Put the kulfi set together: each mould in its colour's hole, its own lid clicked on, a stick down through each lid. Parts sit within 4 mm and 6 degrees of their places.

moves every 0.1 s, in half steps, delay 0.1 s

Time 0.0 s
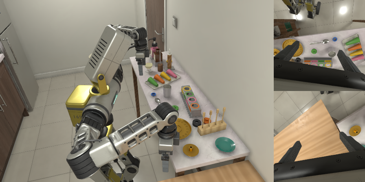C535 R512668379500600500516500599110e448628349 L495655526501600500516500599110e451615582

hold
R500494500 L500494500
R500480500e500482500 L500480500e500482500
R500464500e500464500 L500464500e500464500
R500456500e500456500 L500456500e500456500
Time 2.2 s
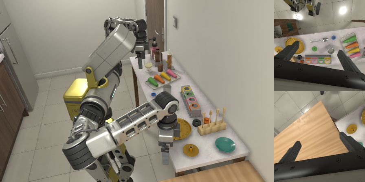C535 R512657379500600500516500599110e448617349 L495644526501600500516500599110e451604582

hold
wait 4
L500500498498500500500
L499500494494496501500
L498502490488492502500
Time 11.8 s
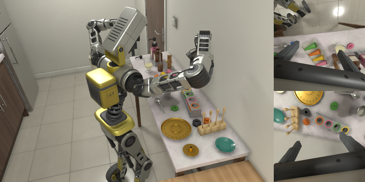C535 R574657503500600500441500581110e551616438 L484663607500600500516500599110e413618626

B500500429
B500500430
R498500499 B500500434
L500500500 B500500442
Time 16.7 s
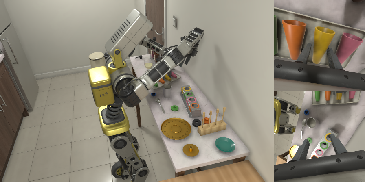C535 R559668556466594502565522573060e536623497 L540724607500600500584500554045e478642632

hold
hold
L500496500
L500478500
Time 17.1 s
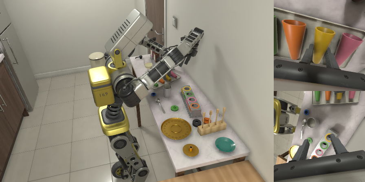C535 R559668556466594502565522573060e536623497 L540724607500600500584500554033e478642632

R500498500 L500458500
L500452500504506499500
L501458498509510498500
L504468493513516498500
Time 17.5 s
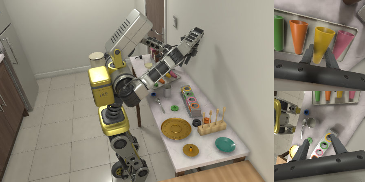C535 R559668556466594502565522573060e535623497 L540716607501600502586498552033e476640633

L506476485516522496500
L506480479520526497500
L505482474522528496500
L508484471524530495500e526474481
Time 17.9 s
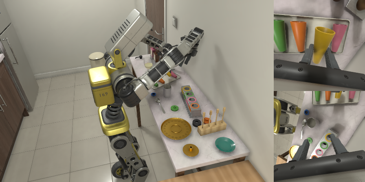C535 R559668556466594502565522573060e535623497 L542711604504599515593491536033e478636631

L508486471524532495500
L508486471523530494500
L508486471522530496500
L509484469524530497500
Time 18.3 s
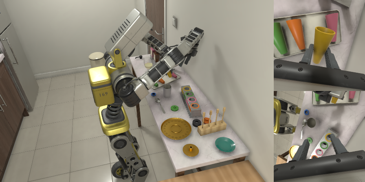C535 R559668556466594502565522573060e536623497 L543708598514594530598482512033e484631627

L511484470524530495500
L511484470523530494500
L509484469523530494500
L510484467523530494500
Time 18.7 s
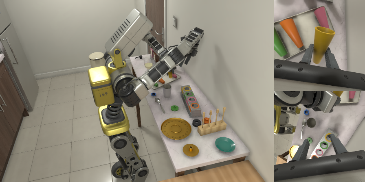C535 R559668556466594502565522573060e536623497 L546704591525587542597479486033e490628621

L511484468524530495500e529480465
L511484468524530495500e528476462
L510482467524530495500
L510482467522530496500
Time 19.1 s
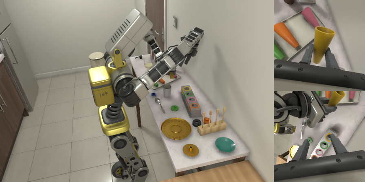C535 R559668556466594502565522573060e536623497 L548701584539577550590480461033e496624614

L511482468522532496500
L511484468524532495500
L510484465524530495500
L511482464523530494500
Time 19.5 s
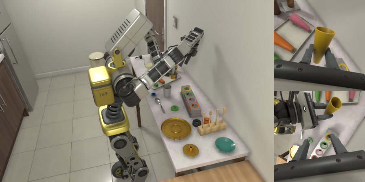C535 R559668556466594502565522573060e536623497 L550697577554567551577486438033e501620607

L510482465523530494500
L510482465524530495500
L511482464524530495500
L511484464523530494500
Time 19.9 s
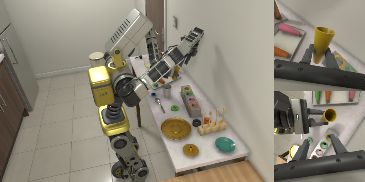C535 R559668556466594502565522573060e536623497 L552693569568555549561496421033e505617599

L511484464523530494500
L511482464523530494500
L508484465522528496500
L505488474518520497500
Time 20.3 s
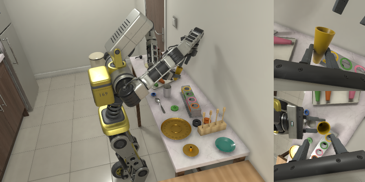C535 R559668556466594502565522573060e536623497 L554689561580544541542508410033e507615591

L505492483511514497500
L503496490
hold
L500500500500500500500
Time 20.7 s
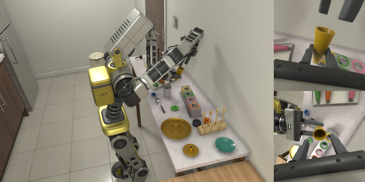C535 R559668556466594502565522573060e536623497 L555688558584541537534514407033e507613587

hold
R500502500
R496516501
R491530504
R487534502
R487532500
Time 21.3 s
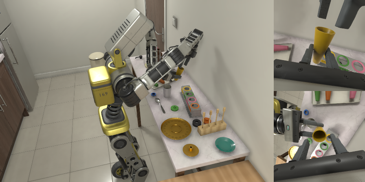C535 R558671557466594502565522573060e536623496 L555688558584541537534514407033e507613587

R491526502e502498492
R493520502e501496498 Le497494495
R496510501
hold
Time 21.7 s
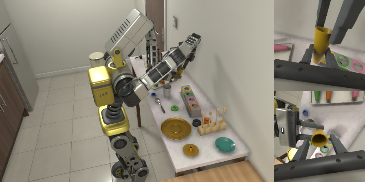C535 R556677557466594502565522573060e537622494 L555688558584541537534514407033e507613587

hold
R502500501500500500478
hold
hold
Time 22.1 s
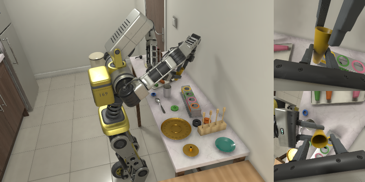C535 R556678557466594502565522573047e537622494 L555688558584541537534514407033e507613586

hold
L500500500500500500517
hold
hold
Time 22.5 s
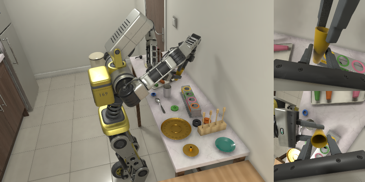C535 R556678557466594502565522573042e537622494 L555688558584541537534514407049e507613586

hold
R500498500 L496498499
R504486499501502498500 L481490492
R511474499499504496500 L467482486
R516474496498506493500 L464482489496494501500
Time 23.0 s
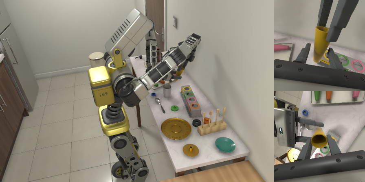C535 R556677557466594503566521572042e537622494 L553687557584541537534514407050e507612586

R518486495499508489500 L470486497491486502500
R522502490498510487500 L478490510489482503500
R525516486496512484500e508492481 L484492520489482503500
R525530485495514480500e509492476 L490494533484478504500
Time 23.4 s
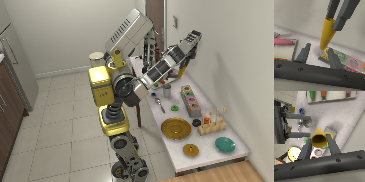C535 R560674556473596503571517568042e536619493 L547684557580544541541510409050e506610586

R525542485495518476500 L495496544482474503500
R526546483495520476500 L500498550480470505500
R521542485494518477500 L502500551478468504500
R516532488497512482500e503496488 L504502551478468504500
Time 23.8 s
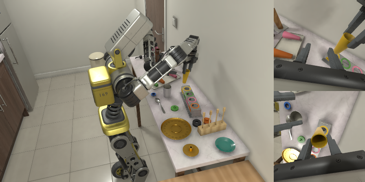C535 R566682552490599502581507558042e538617488 L545683565570552549557500418050e502611595

R509520492498508487500e507502490 L504504551480470505500
R505510497e504502495 L506504550480470505500
L507504548480468505496
R500500500500500500500 L507506548480468505500
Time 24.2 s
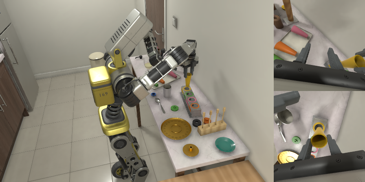C535 R568687550500600500585500552042e538617486 L547684576556562555575490434050e497613606

L507508546478468504500
L507510546478468504500
L507512546480470505500
L507514546480470505500
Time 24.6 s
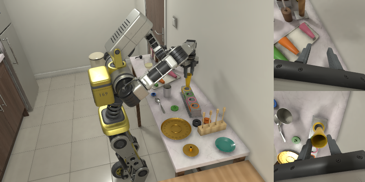C535 R568687550500600500585500552042e538616486 L548685587540573556589484457046e492616613

L506516543480468505500
L507520542478468504500e488516519
L507524540478468504500
L505524539480470505500
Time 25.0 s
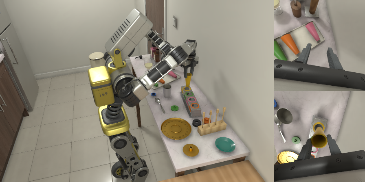C535 R568687550500600500585500552042e538616486 L550689596525582551597482481046e489620618

L505526539480470505500
L506530535480468503500
L507532533480468503500
L506532531478470504500
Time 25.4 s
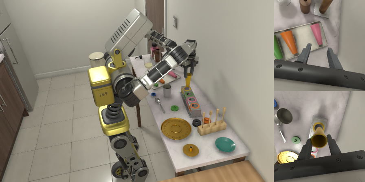C535 R568687550500600500585500552042e538616486 L551695605511590542599484507046e488626622

L506534531478470504500
L504536530480468505500
L505538526480468505500
L505536524480470505500
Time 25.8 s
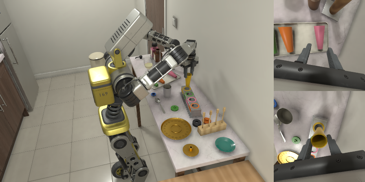C535 R568687550500600500585500552042e538616486 L552702611500596528594491532046e488632624

L504534522480472503500e503522503
L503528518485478502500
L503520511491486502500
L503508505496494501500
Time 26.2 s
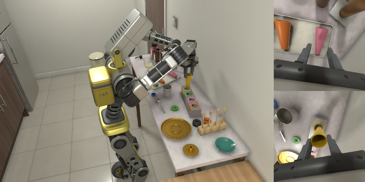C535 R568687550500600500585500552042e538617486 L553710616493599514586499551046e489637625

hold
hold
hold
R498518499
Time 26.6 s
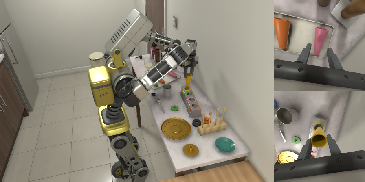C535 R568687550500600500585500552042e538617486 L553711616492599511585500553046e489638625

R497538497 L500504500
R497556497502500501500 L500520500500498500500
R501562498 L499538498
R500556500 L501552498
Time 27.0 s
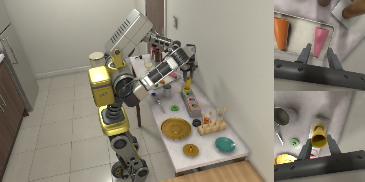C535 R568695550500600501585500552042e540619486 L553713616492599511584500554046e489639625

R500542500e513528498 L500554500
R500530500e511522497 L500542500
R500522500e506514500 L500526500
R500512500e502506501 L500514500
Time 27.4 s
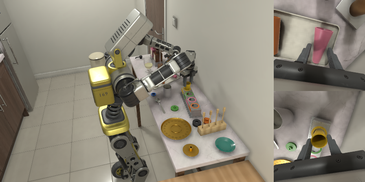C535 R568704550500600501585500552042e542625486 L553724616492599511584500554046e491644624

Re502504501
hold
R500500500500500500512 L501498498500500500484
hold
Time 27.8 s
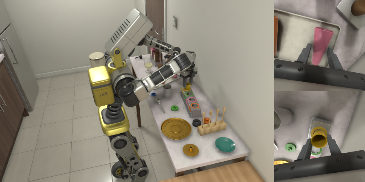C535 R568705550500600501585500552042e543626486 L553725616492599511584500554046e491644624

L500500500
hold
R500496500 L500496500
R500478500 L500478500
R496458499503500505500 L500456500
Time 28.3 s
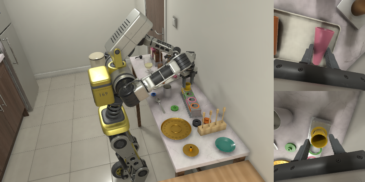C535 R568705550500600501585500552054e543626486 L553724616492599511584500554033e491644624

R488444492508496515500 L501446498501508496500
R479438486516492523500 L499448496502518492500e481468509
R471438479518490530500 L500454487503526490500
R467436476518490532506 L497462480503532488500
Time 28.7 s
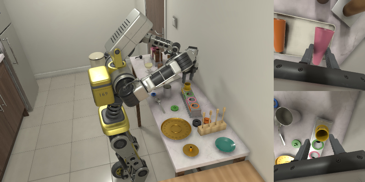C535 R565694549490599507583505555054e544622480 L553714616496599513587497549034e488639626

R466436475518490532500 L497468476503536488506
R464436473518488532500 L496468472504536487500
R467436471520488533500 L495470467504536487500
R466436473520490533500e505502456 L494474465502536486500
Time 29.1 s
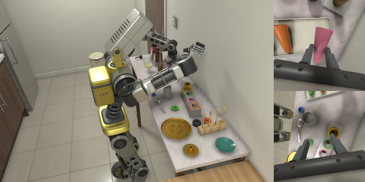C535 R558680543466592518576516563060e546622468 L553707611508599515596488525033e483635629

R466434473518490532500 L494476463502536486500
R466432473518490530500 L492476464503536488500
R467436471518490530500 L492478462503536488500e479488506
R471442473516490530500 L495478461502536486500
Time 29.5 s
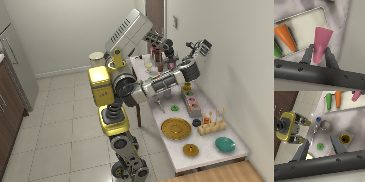C535 R551666537445579527567523571060e547623458 L551701603522597513598478498033e477634631

R477454479512492522500 L493480460502536486500
R485468487508496515500 L490480462504536487500
R492484493504498507500 L491480460504536487500
L491480458502536486500
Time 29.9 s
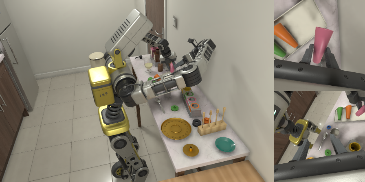C535 R546655533431565531559526577060e548625453 L549696595535593508591469471033e473632633

L491480458502536486500
L491480460504536487500
L491480458504538487500
L491480458501538488500e487494502
